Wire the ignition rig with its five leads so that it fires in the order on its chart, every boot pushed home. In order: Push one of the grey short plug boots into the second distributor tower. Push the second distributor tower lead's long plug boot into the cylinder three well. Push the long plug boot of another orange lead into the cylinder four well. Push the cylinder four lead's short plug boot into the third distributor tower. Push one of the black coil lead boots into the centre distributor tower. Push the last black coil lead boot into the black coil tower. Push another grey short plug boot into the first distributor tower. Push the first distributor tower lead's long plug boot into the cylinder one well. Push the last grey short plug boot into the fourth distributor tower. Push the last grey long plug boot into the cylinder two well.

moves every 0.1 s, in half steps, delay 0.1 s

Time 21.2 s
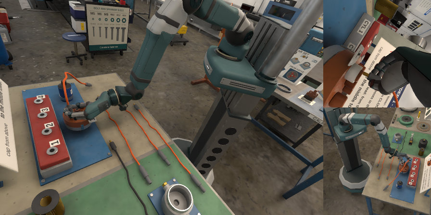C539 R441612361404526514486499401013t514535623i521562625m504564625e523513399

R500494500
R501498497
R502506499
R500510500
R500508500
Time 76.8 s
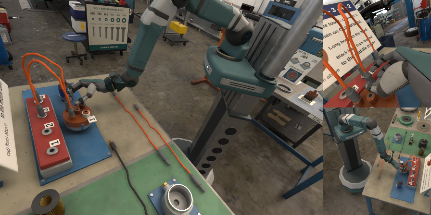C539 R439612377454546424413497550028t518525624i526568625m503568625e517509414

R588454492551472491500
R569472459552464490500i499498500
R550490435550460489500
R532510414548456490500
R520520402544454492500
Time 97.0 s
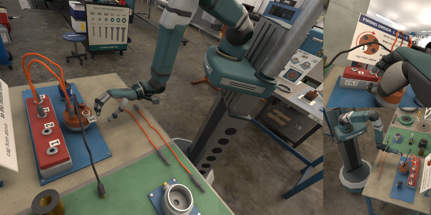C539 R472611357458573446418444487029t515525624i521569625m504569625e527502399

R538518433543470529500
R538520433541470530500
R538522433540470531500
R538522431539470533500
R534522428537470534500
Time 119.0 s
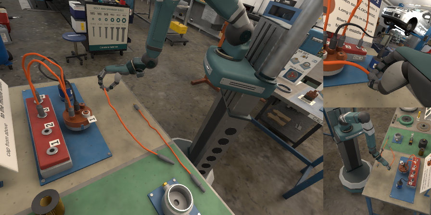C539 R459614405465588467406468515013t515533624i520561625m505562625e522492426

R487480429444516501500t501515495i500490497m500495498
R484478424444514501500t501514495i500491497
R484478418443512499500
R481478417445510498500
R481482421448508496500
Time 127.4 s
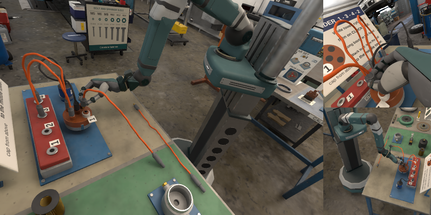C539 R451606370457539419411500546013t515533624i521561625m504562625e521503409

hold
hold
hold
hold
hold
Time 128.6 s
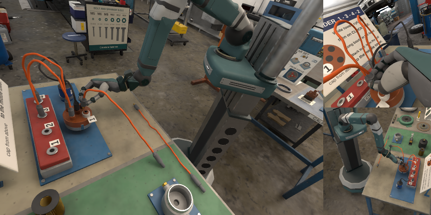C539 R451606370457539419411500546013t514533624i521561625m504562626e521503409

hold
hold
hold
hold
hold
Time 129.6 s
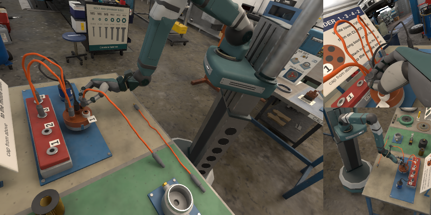C539 R451606370457539419411500546013t516533624i521561625m504561625e521503409

hold
Rt501514495
hold
hold
hold
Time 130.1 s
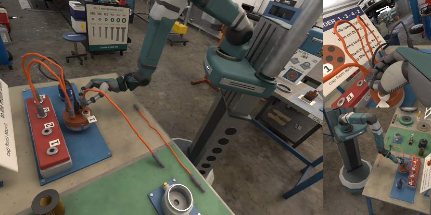C539 R451606370457539419411500546013t515533624i521561625m504562625e521503409

hold
R503512501500502489500
R504524505500502480500
R503522503500502485500t503515495i499490497m500495498
R501512502t503517494i499489496
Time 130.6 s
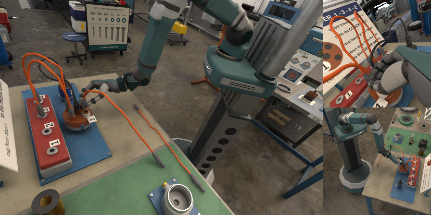C539 R452609370459542419412506547013t515533624i521561625m504562625e521503409

R500510500t502515495i500490497
R501512502t502514496
R501510502
Ri499491497
Rt502517494i499490496
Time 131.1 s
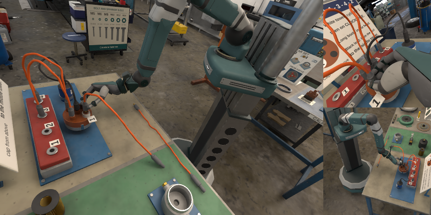C539 R452612370460543419412508548013t516533624i522561625m504561625e520505409

Rt502519493i499488496m500495498
Rt502521492i499487495m500494498
R500502500
hold
Ri499486495
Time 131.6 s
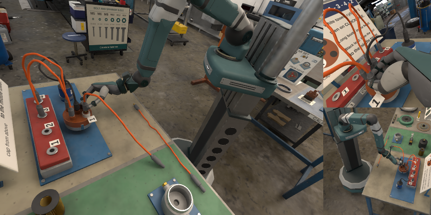C539 R452612370460543419412508548012t516534624i522561625m504561625e520505409

hold
hold
R500506500
R500508500
hold
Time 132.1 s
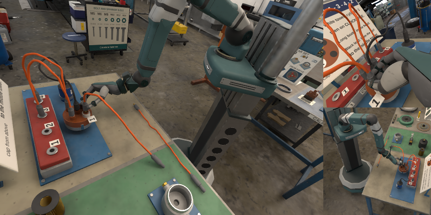C539 R452612370460543419412508548012t516534624i522561625m504561625e520505409

hold
hold
Rt501520493
hold
hold
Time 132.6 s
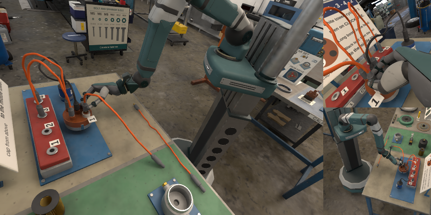C539 R452612370460543419412508548012t516534624i522561625m504561625e520505409

R499504498t501524491i498484494m501493497
R501506497t503531485i498479491m501490495
R503514497t503532484i498478490
R506522498t503533484i498477490m500488495
R506528498i500476490
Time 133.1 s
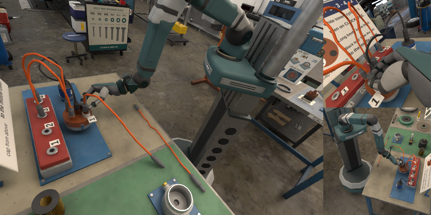C539 R452613370460542419412508548011t516535623i520561625m505561625e520506409

R507534495
R507528495i504477491m501488495
R505528496
hold
hold
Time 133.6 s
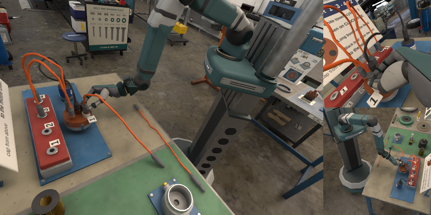C539 R452615370459541419412506548011t517535624i516561625m504560625e519509409

hold
hold
hold
hold
hold
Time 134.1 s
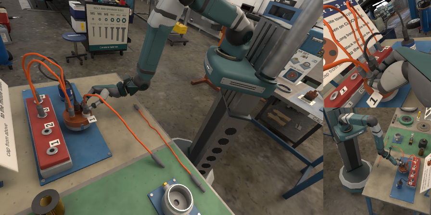C539 R452615370459541419412506548011t518535624i516561625m505560625e519509408

R504528494
R504530494
R504532494
hold
hold
R504532494
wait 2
R505522496502500495500t500518494i502488496m500494498
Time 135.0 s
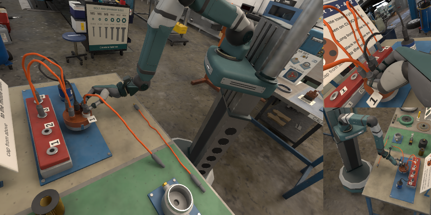C539 R452615370459541419412506548011t518534624i517561625m505560624e519509408

R503510497501500497500t499500500i500499500m500499500
R503504497502500499500t500498500i499502500m500502500
R503498501500500500500t500497500i499504500m500505500
R506494513500502500500t500497499
R513490529503504501500i499501500m500501500
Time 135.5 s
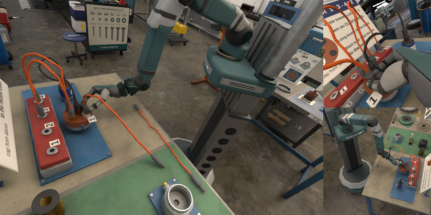C539 R452614371458541419412505548018t518531624i517564625m505564625e519509409

R536488557515502504500t499497500i501501500m500501500
R562486573529498507500t498498501
R580488553542488510500i503501501m500501501
R585490515549476512500t498500500i502501500
R583492479552468510500t499500500i502501500m499501500
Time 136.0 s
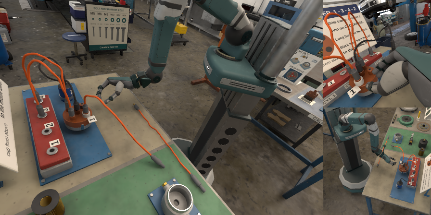C539 R466612384459556428410490543023t516528624i519566626m505565625e520501414

R579492461550464511500t499500500i502500500
R576494449548460510500
R574496444546458510500
R571498443545458513500
R572500445541456515500
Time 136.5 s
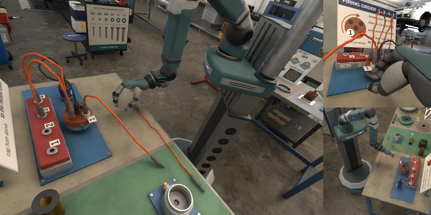C539 R486611375473580447405470502023t515528624i521566626m504566625e528492407

R572504445539456516500
R572506445539454516500
R571508447538454516500
R569508448537454519500
R568512451535454520500
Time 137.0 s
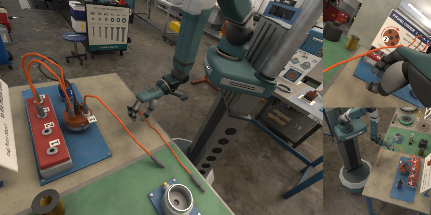C539 R503613363477592469419464454023t515528624i521566626m504566625e537487398

R568514451533454521500
R568516451532452523500
R568516451532452523500
R564520452529454522500
R558524453525456522500
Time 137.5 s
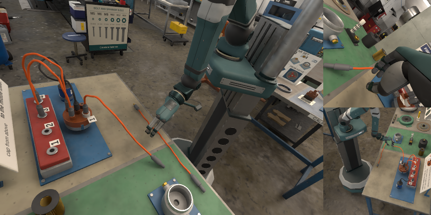C539 R519617352467593485454470417023t515528624i521566626m504566625e547487388

R545528458519466518500
R529528468512476512500
R516518482507488506500
R508506492
hold
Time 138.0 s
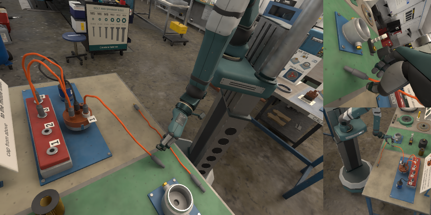C539 R527622344459591488478478405023t515528624i521566626m504566625e552491380

R502500499
hold
hold
R498510486508500494500t500497500i500503500m500503500
R494522472519498488500
R488536457529498481500
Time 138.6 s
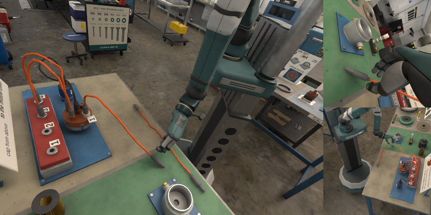C539 R527624342462592491477482404026t515526624i521567626m504568625e553491380

R486544454532498477500
R487542466523500483500
R489536485512500493500
R493528499
R494520502502502499500
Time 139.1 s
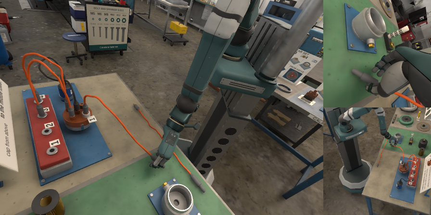C539 R524634336474596509478503403029t515525624i521569626m504569625e552495377

R496510502
hold
R500500500
hold
Rt500506500i500494500m500496500
hold
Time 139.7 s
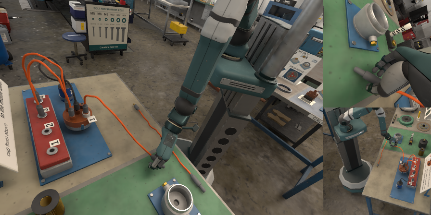C539 R524636336475596509477503403029t515525624i521568626m504569625e551498376

Rt500505500i500494500m500496501
Rt500504500i500494500m500496501
Rt500504500i500494500m500495500
Rt500499500i500499500m500494500
Rm500494499
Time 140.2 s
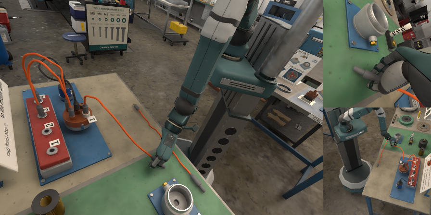C539 R524636336475596509477503403015t515531625i522561626m504562626e551498376

Rm500494500
Rm500494500
Rt500508498i499494498m500499499
Rt501518495i499488496m501497497
Rt502525491i499484494m501495496
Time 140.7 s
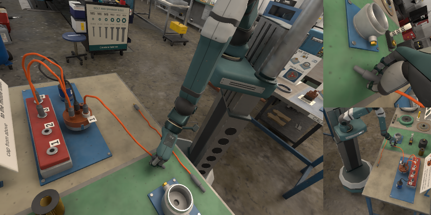C539 R524636336475596509477503403013t515530624i521559625m504556626e551498376

Rt502525491i499484494m501493496
Ri499483493m500492496
Rt503524491
hold
Rt503525490
R500496500t503526490i499482493
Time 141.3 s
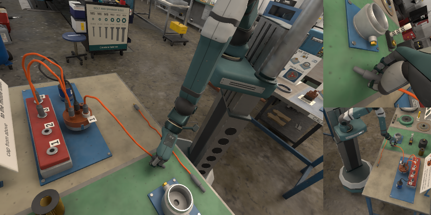C539 R524636336475596509477503403010t515532624i521559625m504557625e551498376

R500482500
R497462499498500501500
R478430499493498509500
R455406496490496517500
R428410494490494526500
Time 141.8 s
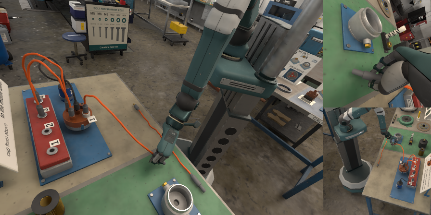C539 R522629335472596507477501403009t514533624i523559626m504557625e553492379

R408428490492492532500t506525490i497482492m501492496
R391452486498490536500
R382470484503490536500
R379482487503490538500
R377486488504490540500
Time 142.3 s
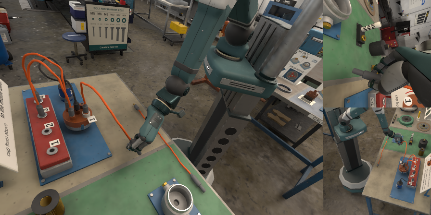C539 R497612332447585500486491401009t515533624i521559625m505556624e548486387

R378490490506490543500
R376490491507490545500
R377494493507492547500
R379496492507494547500t502517493i499488495m500495498
R388500492507496547500i499488495
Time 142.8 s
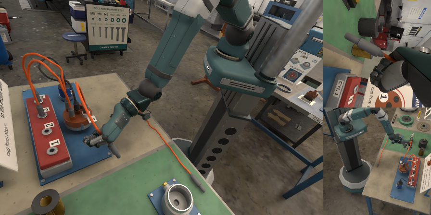C539 R465608328420560499497494400000t516544620i521552623m505550622e537498388

R399504494508496542500t499494504i501501502m499502504
R423512494507498532500t500496504m499501504
R448516496505500522500t500498502i501498501m500499502
R475512498501500513500t500503501i500496500m500495500
Rt500504501i500495500
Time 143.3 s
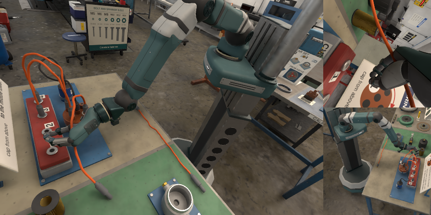C539 R441608327405532499501500400000t515540624i521553625m504551626e529515388

Rt500505500i500495499
R500500500t500507499 B500500500
Rt501514494i498491496m501495497
Rt503524489i498484493m501491495
Rt504531486i497479490m501489494
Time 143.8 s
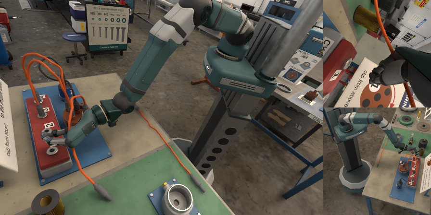C539 R440609327405530499501500400000t515542625i521551626m504548626e529517388

hold
hold
hold
hold
hold
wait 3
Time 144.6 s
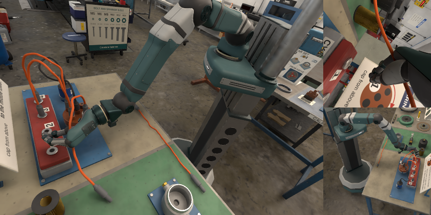C539 R440609327405530499501500400000t515545625i522550626m506547626e529517388

hold
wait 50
Rt503521491i497486494m499494496
Rt501500498i499503499m499510500
Rt501483500i501518501m499526502
Rt502478500i501518499
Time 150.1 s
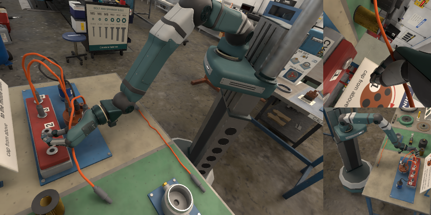C539 R440609327405530499501500400000t514543624i519554626m504552625e529517388

Rt500477500i501519499m500514499
Ri501511499m500507498
hold
hold
Rt500499500
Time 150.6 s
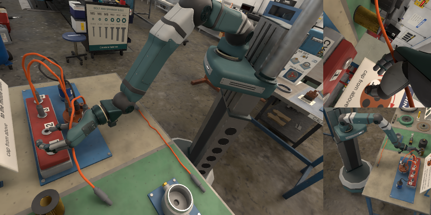C539 R440609327405530499501500400041t515519624i521575625m504575625e529517388

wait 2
R520492502500498500500
R543486503500496500500
R577476501500492500500
R601468502499490498500
R613468499498490490500
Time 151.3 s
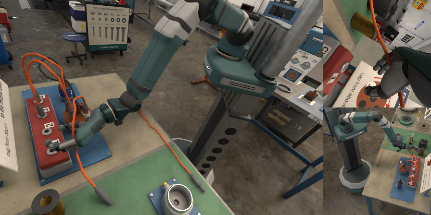C539 R448606327405530497503500400042t515518624i521575625m504575625e531511387

R611478493495492478500
R591494484490498463500
R570510476488506448500
R554522468490512441500
R545530463490516441500
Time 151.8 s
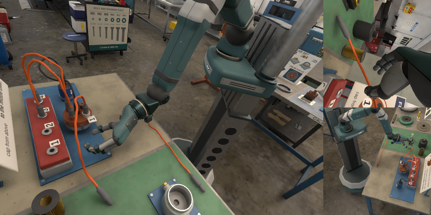C539 R474603324415551491506492401042t515518624i521576625m504575625e541496386

R539534459490518443500
R534540457494520446500
R529542457495522450500
R524540461498522455500
R521532467500518465500
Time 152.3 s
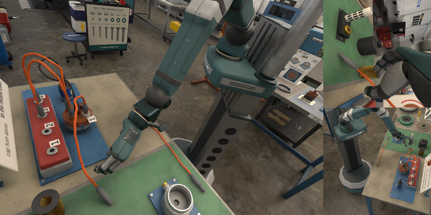C539 R484614314448585498484487402042t515518624i521576625m504575625e544497382

R516524476500514476500
R507512486499508487500
hold
R502500499
hold
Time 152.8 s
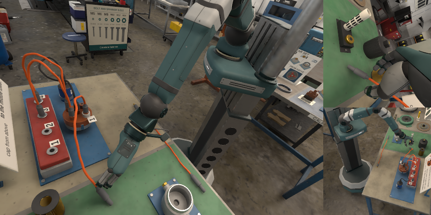C539 R488620309465594502471491405042t515518624i521576625m504575625e545502379

R501502497t500505500i500496500m500495500
R500514491495498504500
R499528483490496511500t500505500i500496500m500495500
R497546473486494517500t500503500i500496500
R495558469484494518500t501505499m500498499
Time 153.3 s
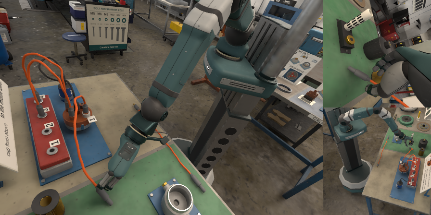C539 R488622307462592498473487405033t515523624i521572625m504570625e544505378

R492554477487496515500t500501500m500499500
R488542488t501508498i500496499m500497499
R489528496497500503500t500498500i500501500m500501500
R491520500498502501500t500506499i500496499m500498499
Rt499496501i500502501m500501501
